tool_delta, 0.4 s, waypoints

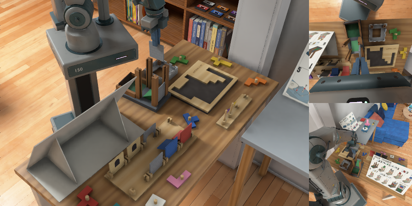R 14 804 1137, 5 100 -3, 59 -1 81, 4. Base. Camera 1079, 1 71 71, 100 -1 0

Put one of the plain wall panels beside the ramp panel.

R501505507499499494496
